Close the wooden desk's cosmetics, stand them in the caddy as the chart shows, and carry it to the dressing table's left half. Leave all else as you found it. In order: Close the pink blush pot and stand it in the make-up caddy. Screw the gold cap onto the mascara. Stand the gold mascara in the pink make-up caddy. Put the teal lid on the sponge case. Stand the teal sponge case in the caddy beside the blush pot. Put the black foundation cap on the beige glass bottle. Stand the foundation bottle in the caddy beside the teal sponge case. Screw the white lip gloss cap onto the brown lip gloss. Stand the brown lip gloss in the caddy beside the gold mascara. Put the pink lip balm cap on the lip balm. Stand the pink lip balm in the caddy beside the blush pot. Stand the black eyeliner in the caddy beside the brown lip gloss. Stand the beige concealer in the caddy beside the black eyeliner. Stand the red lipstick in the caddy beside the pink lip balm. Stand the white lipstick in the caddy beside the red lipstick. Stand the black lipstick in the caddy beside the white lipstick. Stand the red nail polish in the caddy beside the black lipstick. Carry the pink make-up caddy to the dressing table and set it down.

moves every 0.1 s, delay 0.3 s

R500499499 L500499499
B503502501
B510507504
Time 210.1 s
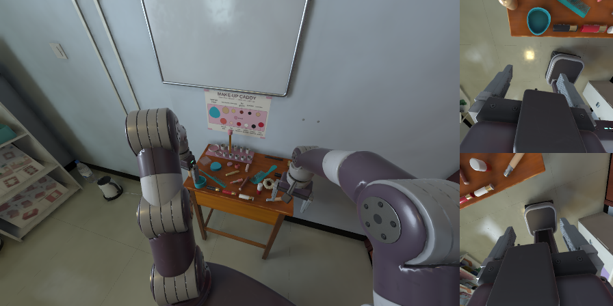C541 R553635337500600500590500456094e554545276 L450645376500600499590500456094e462546321 E526542

B519514508
R500501502 L500501502 B528521511
B536527514
B543532517
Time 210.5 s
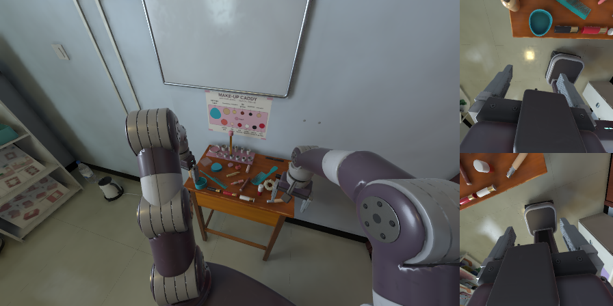C541 R552635338500600501590500456094e554545278 L450645376500600500590500456094e462546323 E526542

B548536519
B550538520
B551539521
B551539521
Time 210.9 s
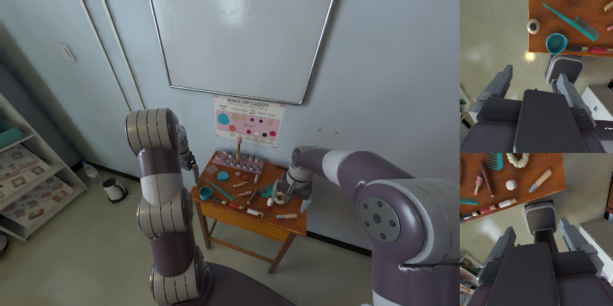C541 R552635338500600500590500456094e554545277 L450645376500600499590500456094e462546322 E526542

B549537520
B545534518
B540530515
B532524512
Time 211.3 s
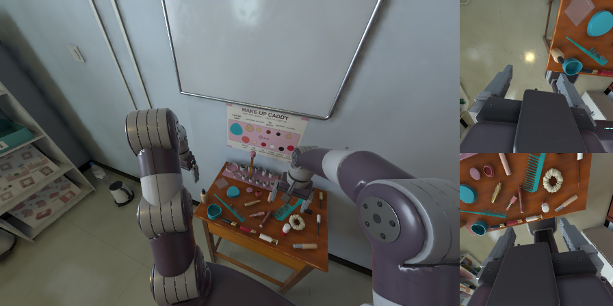C541 R552635337500600500590500456094e554545276 L450646375500600499590500456094e462546321 E526542

B524517510
B515511506
hold
hold
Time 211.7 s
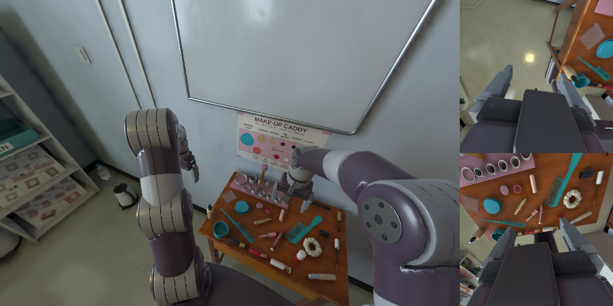C541 R553635336500600500590500456094e555545274 L450646375500600499590499456094e462545320 E526542

hold
hold
hold
hold
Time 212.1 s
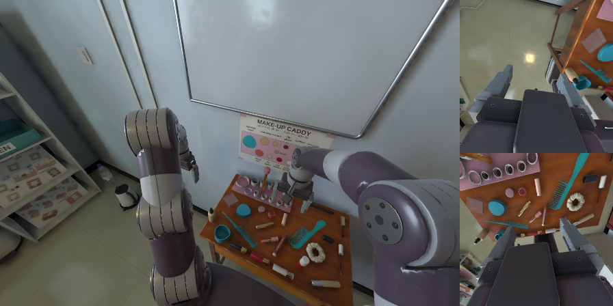C541 R553635337500600501590500456094e554545277 L450645375500600499590500456094e462546322 E526542

hold
hold
R518499486
R536499476
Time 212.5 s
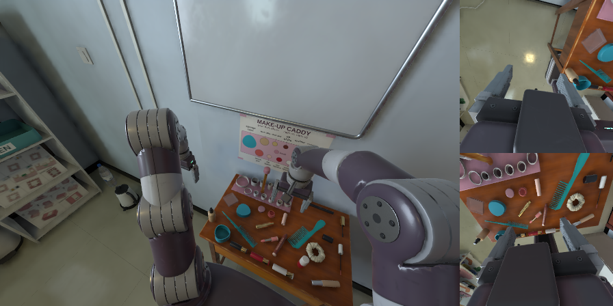C541 R552635337500600500590500456094e554545276 L450646375500600499590500456094e462546321 E526542

R543499471
R544499470
R543499470
R543499471
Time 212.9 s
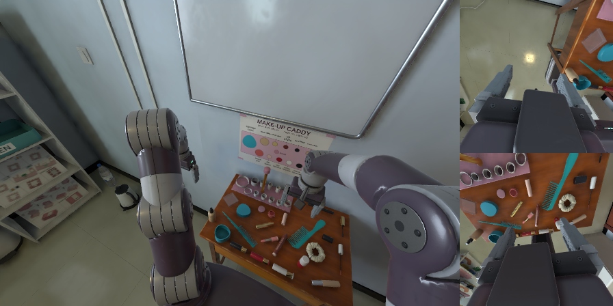C541 R565635330500600501590501456094e559542270 L450645375500600499590500456094e462546322 E526542

R543499471
R543500470
R543500470
R544499471
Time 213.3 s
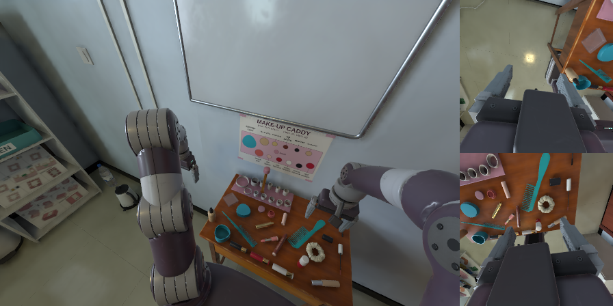C541 R583635318500600501590501456094e565540263 L450645376500600499590500456094e462546322 E526542

R543499471
R543500470
R543500470
R540499472
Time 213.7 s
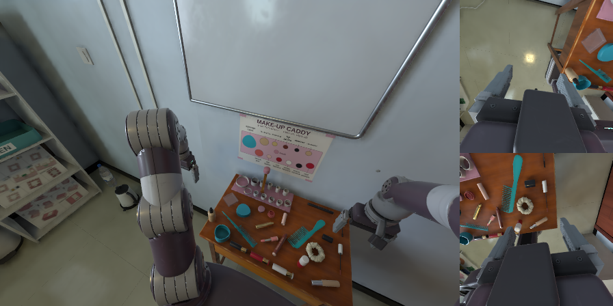C541 R602635306500600501590501456094e570539258 L450645376500600499590500456094e462546322 E526542

R526499482
hold
hold
hold
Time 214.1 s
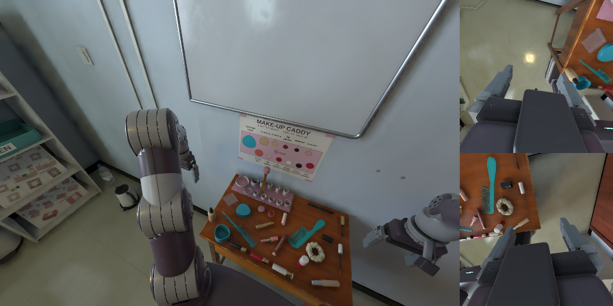C541 R616635296500600501590501456094e574540256 L450645376500600499590500456094e462546322 E526542

R500499499500500500500
hold
R500494499e500494500 L500494499e500495500
R500486499e500486500 L500486499e500487501
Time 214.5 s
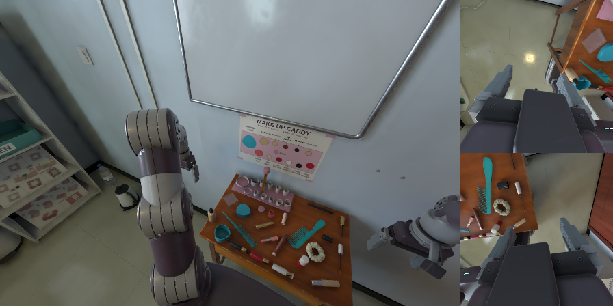C541 R617635295500600500590500456094e575540256 L450645376500600499590500456094e462546322 E526542

R500479498e500480500 L500479499e500480500
R500477498e500478500 L500477499e500479500
R500480499e501480501 L500479499e500480501
R500486499e501485501 L500485499e500485502
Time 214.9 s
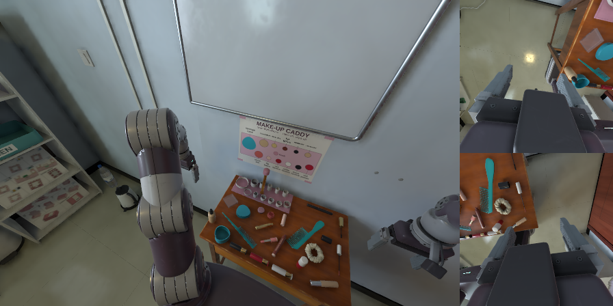C541 R617635295500600500590500456094e575541256 L450645376500600499590500456094e462547322 E526542

hold
hold
hold
hold
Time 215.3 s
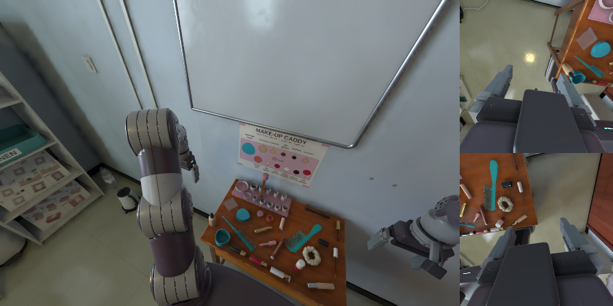C541 R617635295500600500590500456094e576540256 L450646376500600499590500456094e462546322 E526542

R500499499
E496503
E476514
E447531
E420547
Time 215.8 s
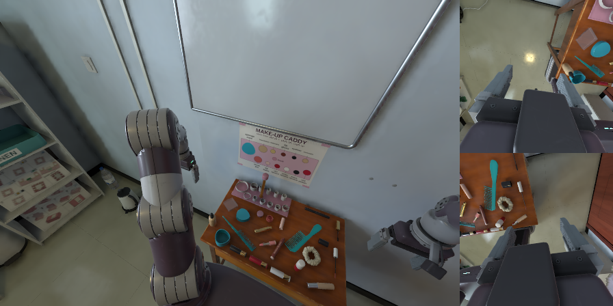C541 R617635295500600500590500456094e575540256 L450645376500600499590500456094e462546322 E526542

E409554
E420547
E449530
hold
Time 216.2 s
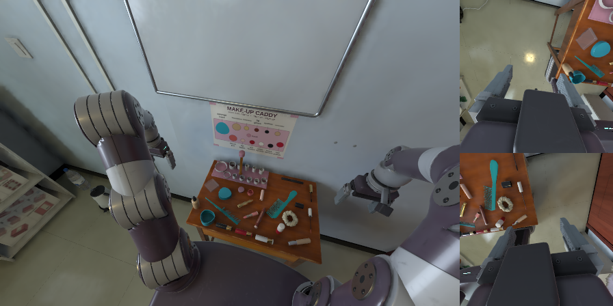C551 R595632328500600500599500483094e566537278 L412643358500600499598500483094e438543310 E510551

hold
hold
hold
hold
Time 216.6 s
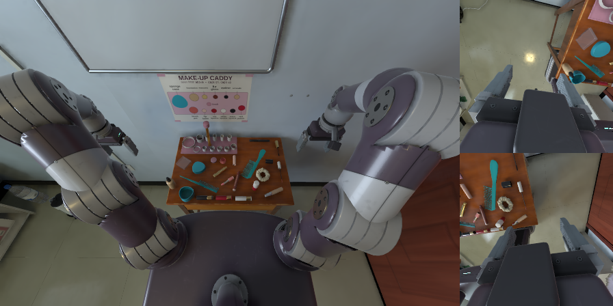C557 R577631345500600500600500501094e557535291 L391641343500600499600500500094e426541300 E500557

hold
L519508504500490500494
L537518509500479500487
L544522511500476500500
L545522511500476500494
L545521511501475500500
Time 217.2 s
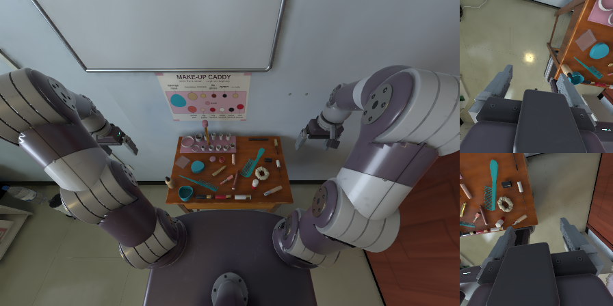C557 R577630345500600500600500501094e557535291 L397644344500600499599500511081e428542302 E500557

L544521511501475500493
L544522510501476499500
L545522511501476499493
L545522511501475499500
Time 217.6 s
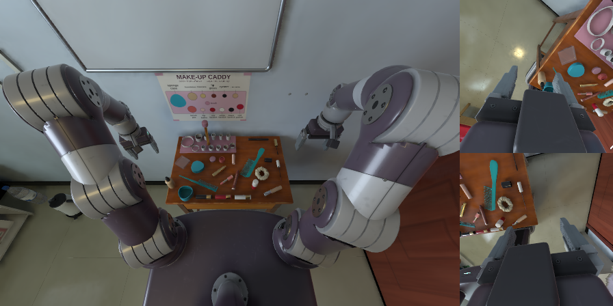C557 R577631345500600500600500501094e557535291 L413652349499600499591501542075e433543306 E500557

L544521512501475500494
L544522511501476500500
L545522511501476499495
L545522511501475499500
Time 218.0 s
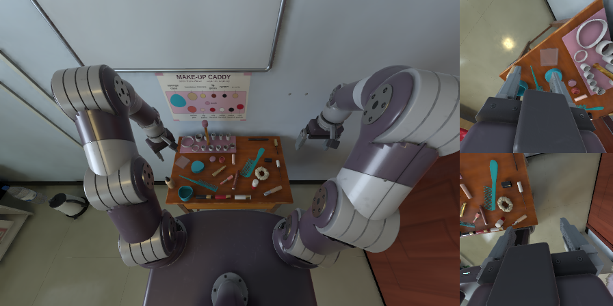C557 R577631345500600500600500501094e556535291 L434663355499600499566501575055e444549317 E500557

L545522511501475499500
L544522511501476499500
L544521511501476499500
L545521511501475498500
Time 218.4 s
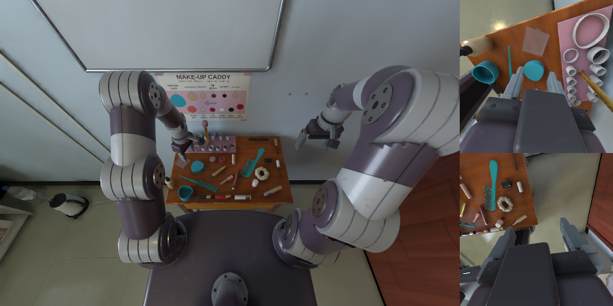C557 R577631345500600500600500501094e556535291 L451672359499600499539501592050e452555323 E500557

L542520510501477498500
L526513506501486499500
hold
hold
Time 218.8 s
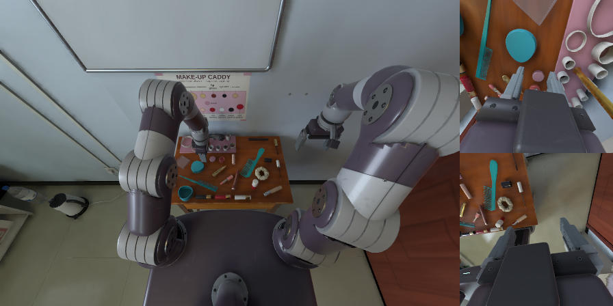C557 R577631345500600500600500501094e556535291 L472683365499600499498501600050e467566330 E500557

hold
hold
hold
hold
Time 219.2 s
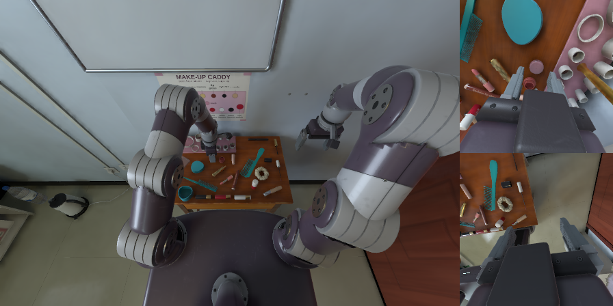C557 R577631345500600500600500501094e556535291 L476685366500600500490500600050e468568331 E500557

L500499500500499500500
L500500500
L499505499
L497511499
L498512500
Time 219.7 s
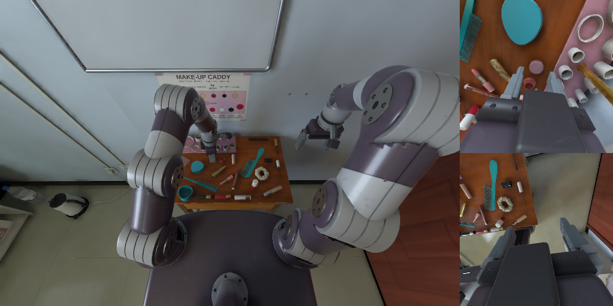C557 R577631345500600500600500501094e556535291 L476685366500600500490500599050e468568331 E500557

L499510499
L499507499
L499505499
L500504499
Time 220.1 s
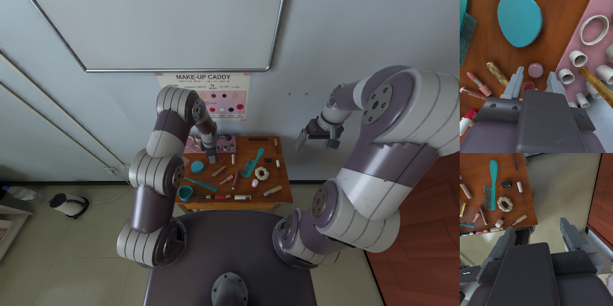C557 R577631345500600500600500501094e556535291 L476689366500600500490500599050e468572333 E500557

L500504499
L500504499
L499504499
L499502499
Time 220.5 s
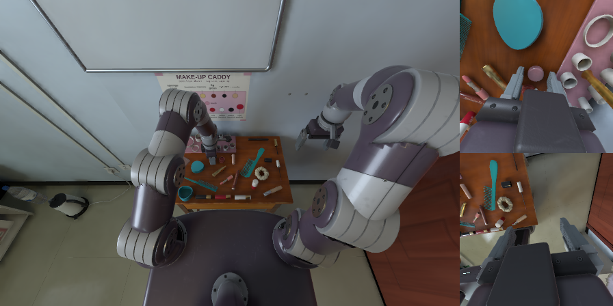C557 R577631345500600500600500501094e556535291 L476692366500600500490500599050e468573333 E500557

L499502499
hold
hold
L499500499
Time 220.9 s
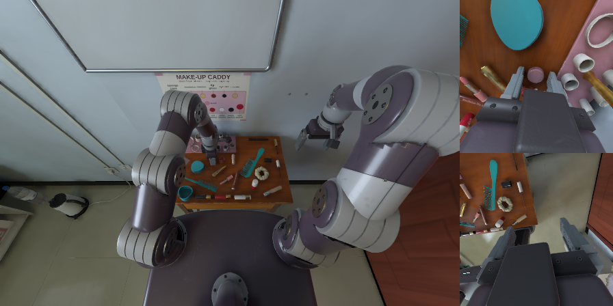C557 R576631345500600500600500501094e556535291 L476693367500600500490500599050e468574334 E500557

L499498499500500500460
L499498499500500500460
L499498500501500500460
L499499499501500500490
L499499499500500500490
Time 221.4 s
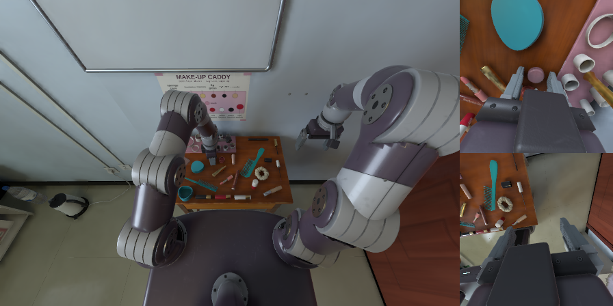C557 R577631345500600500600500501094e556535291 L476693366500600499490501599035e469574334 E500557

L500499499500500500490
hold
hold
L499499499
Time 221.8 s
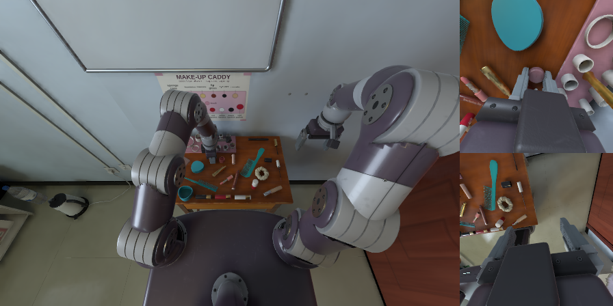C557 R577631345500600500600500501094e556535291 L476693366500600500490500599032e469574334 E500557

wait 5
L499498498
hold
L499499499
hold
hold
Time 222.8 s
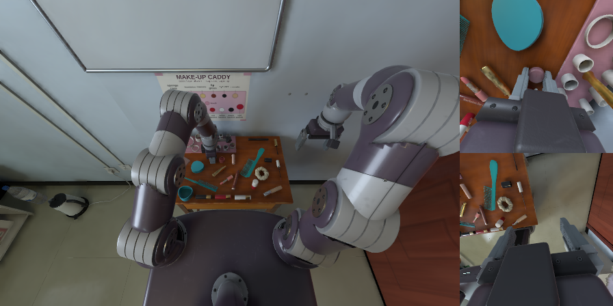C557 R577631345500600500600500501094e556535291 L476692366500600500490500599032e468573333 E500557

L500485499
L503471499
L520470497
L536479495
L533493497
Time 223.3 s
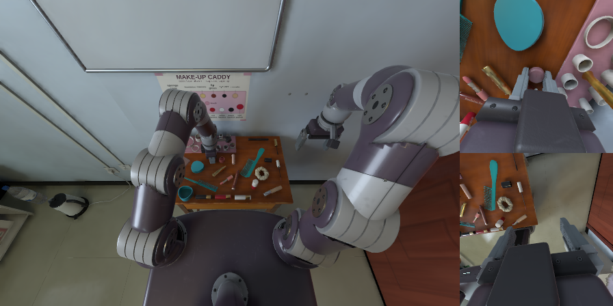C557 R577631345500600500600500501094e556535290 L476690366500600500490500599032e468571332 E500557

L520505498500499500500
L507507499500489499500
L501502499500478499500
L499499499500474499500
